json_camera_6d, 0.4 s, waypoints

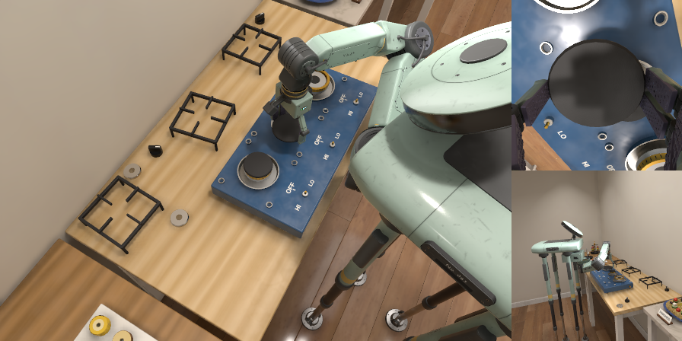R 93 -120 1044, 0 50 86, -57 -71 42, 94. Base. Camera 983, 0 -50 -87
{"arm": {"position": [0.093, -0.120, 1.044], "rotation": [-0.825, 0.490, -0.283, -0.566, -0.713, 0.415], "gripper": 0.094}, "base": [0.000, 0.000, 0.000]}

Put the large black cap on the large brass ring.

{"arm": {"position": [0.163, -0.245, 1.118], "rotation": [-0.825, 0.491, -0.280, -0.565, -0.714, 0.412], "gripper": 0.090}, "base": [0.000, 0.000, 0.000]}
